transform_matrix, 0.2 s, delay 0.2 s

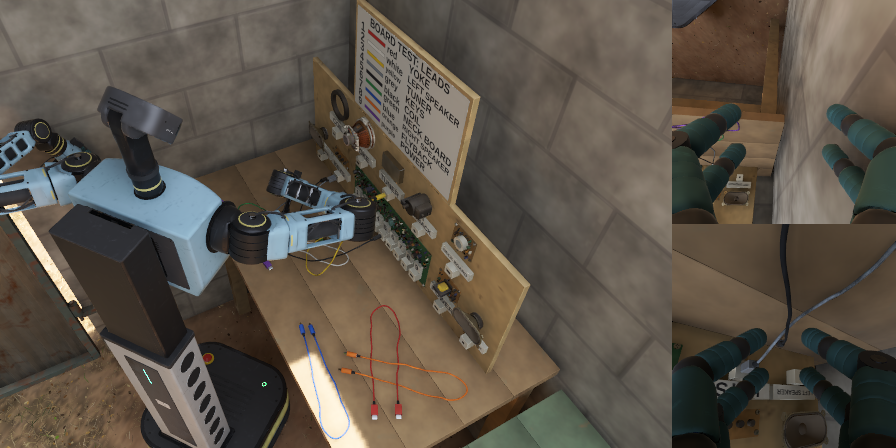R 529 -117 79, 66 3 -75, -5 100 1, 26, tips 19 -21 131, 19 21 131, -19 21 131, -19 -21 131. L 243 435 197, 42 -23 -88, 50 87 1, 65, tips 19 40 131, 19 -41 131, -19 -41 131, -19 41 131. Base. Camera -553 -729 1318, 60 28 -75, 42 -91 0
right matrix: -0.747 -0.047 0.663 0.529 -0.032 0.999 0.035 -0.117 -0.664 0.005 -0.747 0.079; gripper: 0.026; thumb: 0.019 -0.021 0.131; index: 0.019 0.021 0.131; middle: -0.019 0.021 0.131; ring: -0.019 -0.021 0.131
left matrix: -0.763 0.495 0.415 0.243 0.440 0.869 -0.227 0.435 -0.473 0.010 -0.881 0.197; gripper: 0.065; thumb: 0.019 0.040 0.131; index: 0.019 -0.041 0.131; middle: -0.019 -0.041 0.131; ring: -0.019 0.041 0.131
base: 0.000 0.000 0.000

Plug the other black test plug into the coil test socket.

right matrix: -0.739 -0.056 0.671 0.531 -0.041 0.998 0.038 -0.116 -0.672 0.000 -0.740 0.073; gripper: 0.020; thumb: 0.019 -0.018 0.130; index: 0.019 0.015 0.129; middle: -0.019 0.014 0.129; ring: -0.019 -0.015 0.129
left matrix: -0.763 0.496 0.414 0.243 0.440 0.868 -0.228 0.435 -0.473 0.008 -0.881 0.197; thumb: 0.019 0.041 0.131; ring: -0.019 0.042 0.131
